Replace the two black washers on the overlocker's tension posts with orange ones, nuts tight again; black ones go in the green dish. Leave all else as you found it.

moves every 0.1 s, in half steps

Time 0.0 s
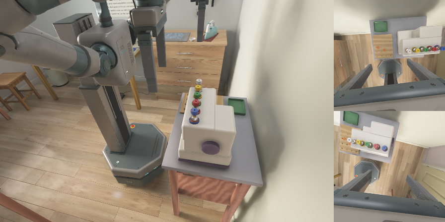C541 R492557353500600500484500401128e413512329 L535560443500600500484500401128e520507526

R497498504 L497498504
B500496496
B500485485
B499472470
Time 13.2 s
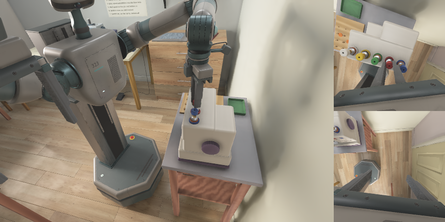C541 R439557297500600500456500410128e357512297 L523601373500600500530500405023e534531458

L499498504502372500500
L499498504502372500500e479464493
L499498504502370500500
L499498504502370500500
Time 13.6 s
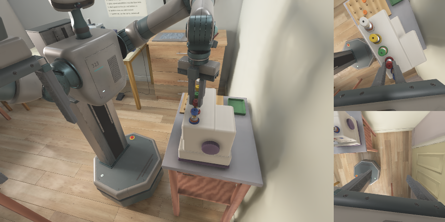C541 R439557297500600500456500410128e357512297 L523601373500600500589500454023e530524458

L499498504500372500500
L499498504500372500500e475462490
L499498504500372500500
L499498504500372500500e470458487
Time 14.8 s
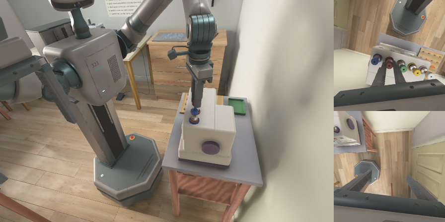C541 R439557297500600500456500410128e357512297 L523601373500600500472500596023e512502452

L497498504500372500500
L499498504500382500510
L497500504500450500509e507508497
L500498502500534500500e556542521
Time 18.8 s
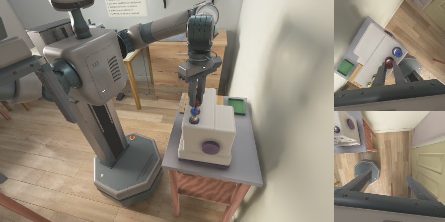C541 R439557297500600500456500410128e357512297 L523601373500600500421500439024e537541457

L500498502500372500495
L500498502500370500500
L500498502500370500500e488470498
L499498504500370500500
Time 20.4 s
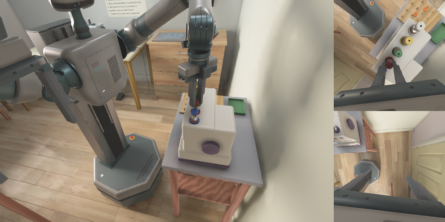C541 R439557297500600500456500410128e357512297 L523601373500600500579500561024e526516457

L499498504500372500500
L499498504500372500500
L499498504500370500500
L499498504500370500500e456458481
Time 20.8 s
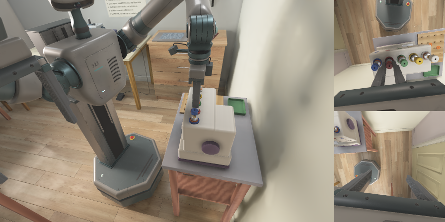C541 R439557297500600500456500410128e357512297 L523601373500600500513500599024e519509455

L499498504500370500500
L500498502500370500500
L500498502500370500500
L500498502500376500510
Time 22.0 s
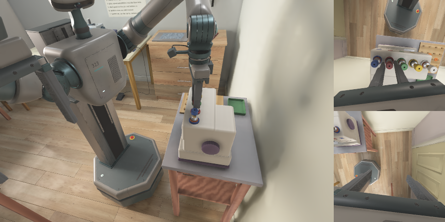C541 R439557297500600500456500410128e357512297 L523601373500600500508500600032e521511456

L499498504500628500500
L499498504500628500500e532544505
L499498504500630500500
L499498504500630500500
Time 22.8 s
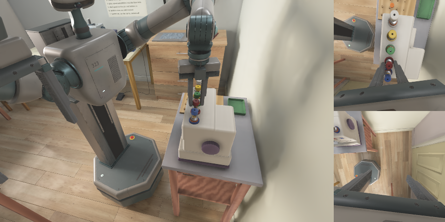C541 R439557297500600500456500410128e357512297 L523601373500600501600500492032e531525457

L497498504500630502500
L500498502500630502500e516538498
L500500502500630500500
L499498504500628500500
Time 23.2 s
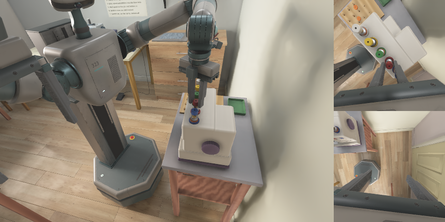C541 R439557297500600500456500410128e357512297 L523601373500600500565500424032e534532458

L497498504500628500500e509526495
L499498504500626500500e505516497
L500498502500626500500
L500498502500626500500
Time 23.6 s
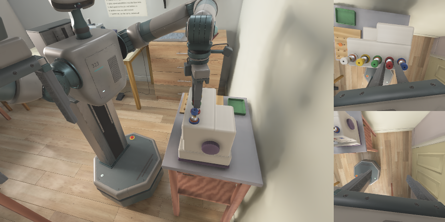C541 R439557297500600500456500410128e357512297 L523601373500600500493500400032e535536458

L498498502500628500500
L498500502500628500500e509528495
L499498504500630500500
L499498504500628500500
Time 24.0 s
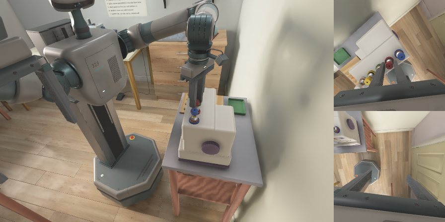C541 R439557297500600500456500410128e357512297 L523601373500600500425500434032e537540457

L499500504500598500500
L498500502500556500500
hold
hold
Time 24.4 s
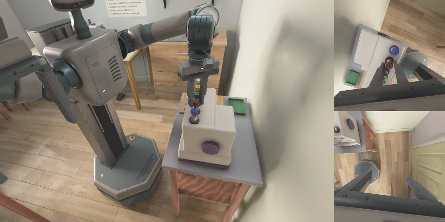C541 R439557297500600500456500410128e357512297 L523601373500600500404500472032e538544456

hold
L499496504500456500487
L499496504500412500500e494478501
L499496504500382500500
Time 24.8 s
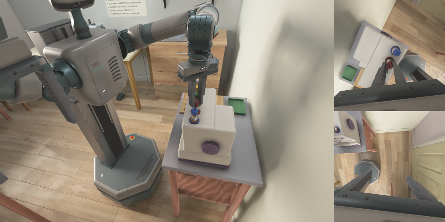C541 R439557297500600500456500410128e357512297 L523601373500600500412500452024e538542457

L499496504500372500500
L499496504500370500500
L499496504500370500500e490472500
L499496504500372500500
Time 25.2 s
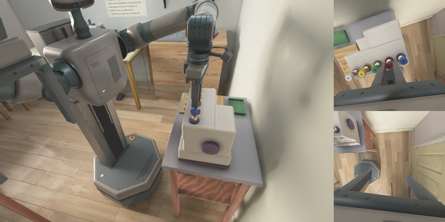C541 R439557297500600500456500410128e357512297 L523601373500600500471500404024e536537457

L499496504500372500500
L499496504500370500500e486466500
L499496504500370500500
L500496502500370498500
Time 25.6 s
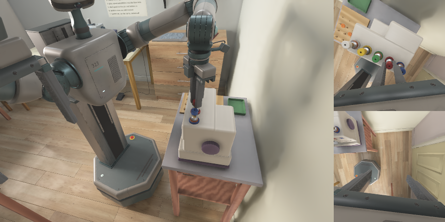C541 R439557297500600500456500410128e357512297 L523601373500600500547500412024e534531458

L500496502500370500500
L500496502500370500500e481464495
L499496504500372500500
L499496504500372500500
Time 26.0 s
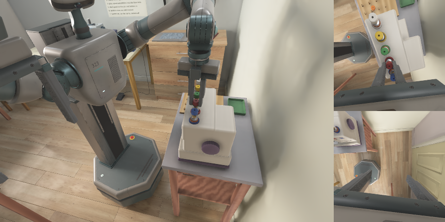C541 R439557297500600500456500410128e357512297 L523601373500600500596500471024e531525458

L499496504500370500500e477462492
L499496504500370500500
L500496502500370500500
L500496502500370500500e470458487
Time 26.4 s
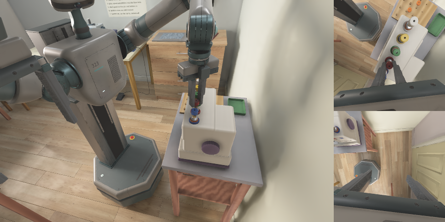C541 R439557297500600500456500410128e357512297 L523601373500600500588500547024e527518457

L500496502500372500500
L500496502500372500500
L500496502500372500500
L500496502500370500500e458458481
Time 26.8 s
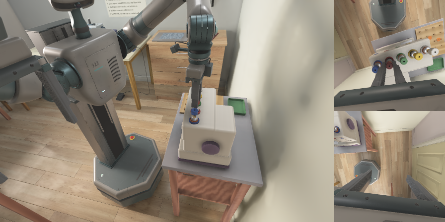C541 R439557297500600500456500410128e357512297 L523601373500600500529500596024e521511456

L500496502500370500500
L500496502500370500500
L500496502500370500500
L499496504500372500500
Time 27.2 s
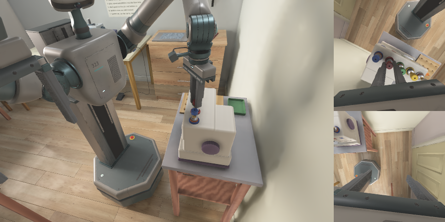C541 R439557297500600500456500410128e357512297 L523601373500600500453500588024e513503453

L499496504500386500510
L499498504500458500508e497500493
L499498504500540500500
L499498504500600500500
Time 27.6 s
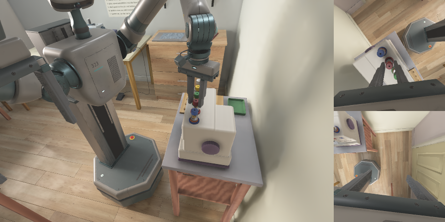C541 R439557296500600500456500410128e357512297 L523601373500600500426500567032e510501452

L501498504500624500500
L500498502500630500500
L498498502500630500500
L498498502500628500500
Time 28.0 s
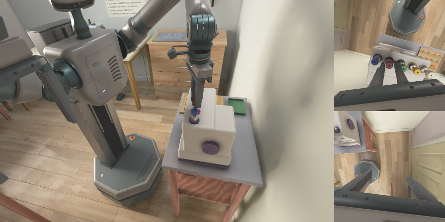C541 R439557297500600500456500410128e357512297 L523601373500600500493500600032e519509455

L499498504500628500500
L499500504500628500500
L499500504498628500500
L498498502498630500500
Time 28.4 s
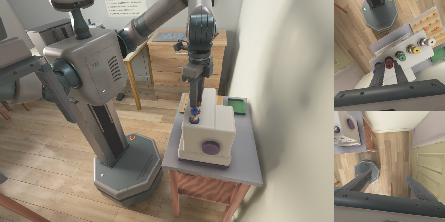C541 R439557297500600500456500410128e357512297 L523601373500600500565500576032e526517457

L500498502500630500500e526542500
L500498502500630500500
L499498504500628500500
L497498504500628500500
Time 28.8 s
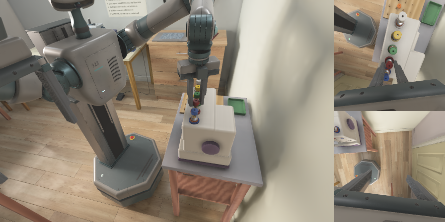C541 R439557297500600500456500410128e357512297 L523600373500600500600500507032e531524458

L499498504500628500500e517538496
L499500504500630500500
L500498502500630500500
L498498502500630500500
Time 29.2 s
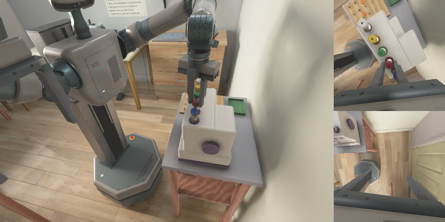C541 R439557297500600500456500410128e357512297 L523600373500600500575500434032e534531458

L500498502500628500500e511532492
L499500504500626500500e505516495
L499500504500626500500
L497498504500626500500
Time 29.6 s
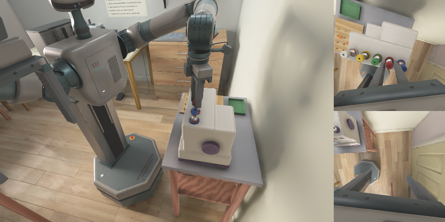C541 R439557297500600500456500410128e357512297 L523601373500600500508500400032e535535458

L498498502500628500500e507526491
L500498502500628500500
L500498502500628500500
L499498504500628500500
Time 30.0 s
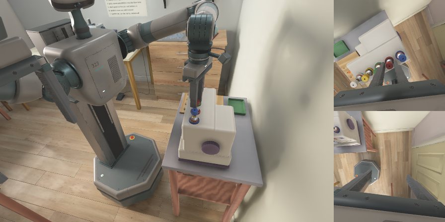C541 R439557297500600500456500410128e357512297 L523600373500600500436500423032e537540457

L497498504500624500500
L500498502500590498500
L498500502500548498500
hold
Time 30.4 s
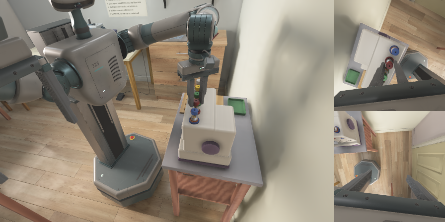C541 R439557297500600500456500410128e357512297 L523600373500600500404500471032e538544456

L497498504500504500500
L499498504
hold
L500498502500494500487
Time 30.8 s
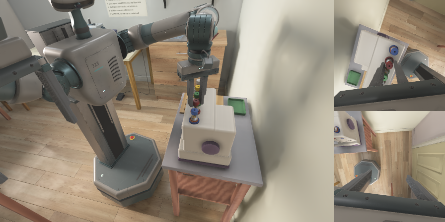C541 R439557297500600500456500410128e357512297 L523601373500600500404500473032e538544456

L500498502500460500500e496486499
L500498502500418500500
L500496502498386500500
L500496502500372500500
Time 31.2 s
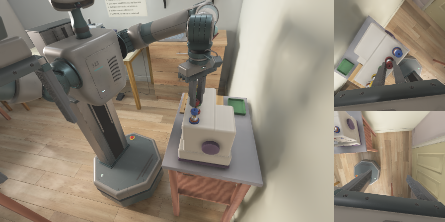C541 R439557297500600500456500410128e357512297 L523601373500600500422500438024e537541457

L500496502500368500500e490470500
L500496502500368500500
L500496502500368498500
L499496504500370498500
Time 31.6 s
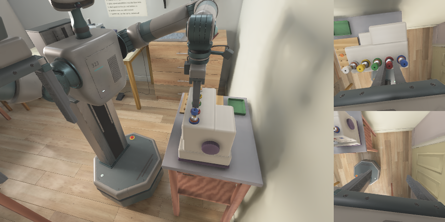C541 R439557297500600500456500410128e357512297 L523601373500600500480500402024e536536457

L500496502500368500500e486466500
L500496502500368500500
L500494502500368498500
L500494502500368498500
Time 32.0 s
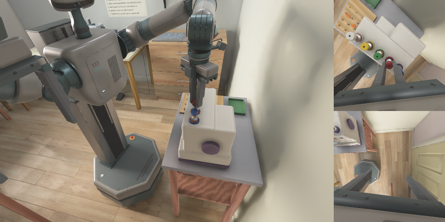C541 R439557297500600500456500410128e357512297 L523600373500600500564500423024e533530458

L500494502500368500500e481462495
L500494502500368500500
L500494502500368500500
L500494502500370500500
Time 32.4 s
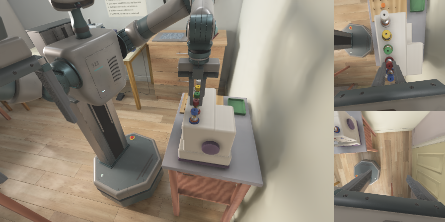C541 R439557297500600500456500410128e357512297 L523600373500600500600500493024e530523458

L500494502500370500500e471458491
L498494502500368500500
L498494502500368500500
L500492502500368500500
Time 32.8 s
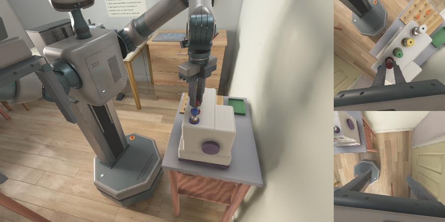C541 R439557297500600500456500410128e357512297 L523600373500600500575500566024e525516457

L500492502500368500500
L500492502500368500500e460454484
L500492502500368500500e456452481
L500492502500370500500e453454479
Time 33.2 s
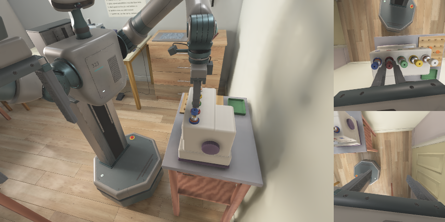C541 R439557297500600500456500410128e357512297 L523600373500600500505500600024e519508455

L500492502500370500500
L500492502500374500500
L500492502500408500500
L499496504500450500500
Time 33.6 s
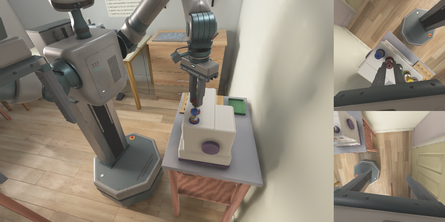C541 R439557297500600500456500410128e357512297 L523599373500600500437500577024e511501452

hold
L499500504
hold
hold
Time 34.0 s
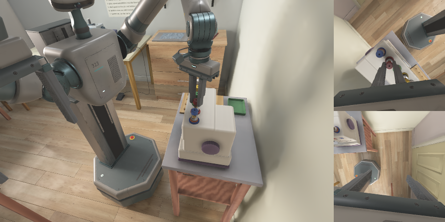C541 R439557297500600500456500410128e357512297 L523600373500600500431500572024e510500452

L497494504
L497488504
L499478504
L501472504
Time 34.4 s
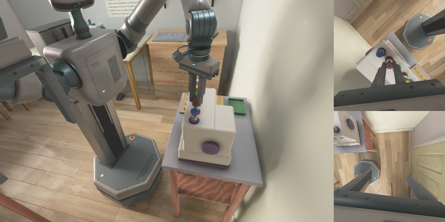C541 R439557297500600500456500410128e357512297 L523597373500600500431500572024e509500452

L511468506
L525468510e515508510
L544476515e534524517
L562488520e542534519
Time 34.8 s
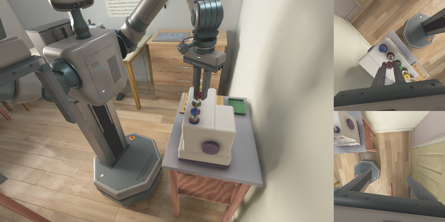C541 R439557297500600500456500410128e357512297 L528593374500600500431500572024e511500455

L562506520
L550520516
L529542510e536540500
L513560506e539546498
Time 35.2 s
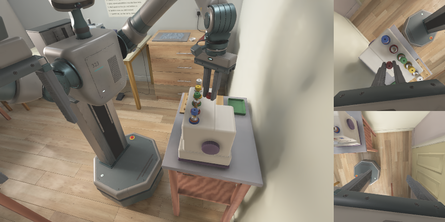C541 R439557297500600500456500410128e357512297 L536597377499600500431500572024e517506457

L503568505e533544493
L500560502e522534489
L500544502
L497530504
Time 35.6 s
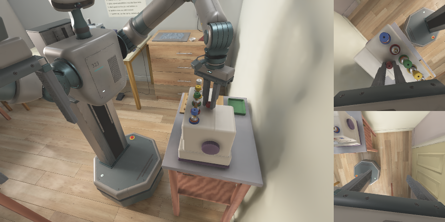C541 R439557297500600500456500410128e357512297 L537608377500600500431500572024e522512456

hold
hold
L500500502
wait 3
L497500504
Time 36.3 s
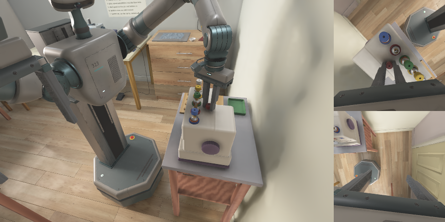C541 R439557297500600500456500410128e357512297 L537609377500600500431500572024e522513456

L497504504
L499508504
L500510502
L500510502
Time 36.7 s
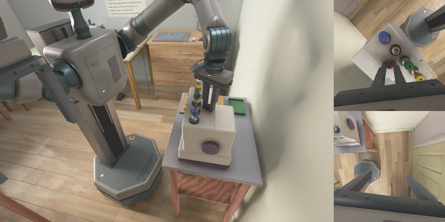C541 R439557297500600500456500410128e357512297 L537611377500600500431500572024e523513456

L500498502
hold
hold
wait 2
L497498504
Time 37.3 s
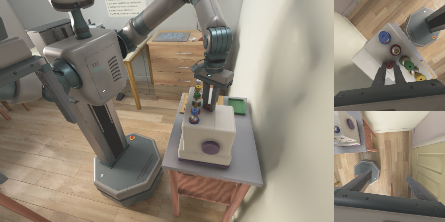C541 R439557297500600500456500410128e357512297 L537610377500600500431500572024e523513456

L497498504500500500510
hold
hold
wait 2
L500492502
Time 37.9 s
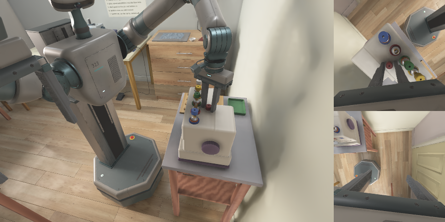C541 R439557297500600500456500410128e357512297 L536610377500600500431500572034e523513456

L500482502
L500464502
L497446504
L497434504
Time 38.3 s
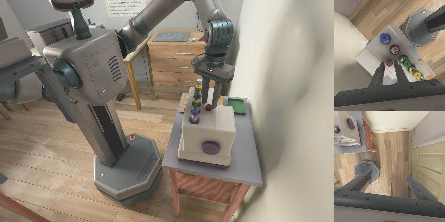C541 R439557297500600500456500410128e357512297 L536604377500600500431500572034e522511457

L497430504
L492438501
L480448497
L459466492
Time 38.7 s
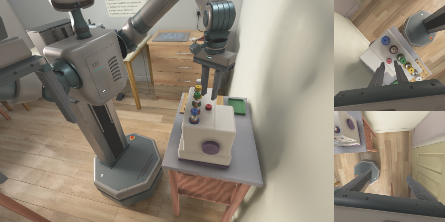C541 R439557297500600500456500410128e357512297 L535594376500600500431500572034e519507458

L439482489
L435500488
L443516489
L462534494
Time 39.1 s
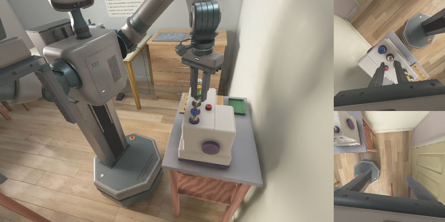C541 R439557297500600500456500410128e357512297 L524594373500600500431500572034e515504456

L480552497
L494558501
L497556504
L499542504
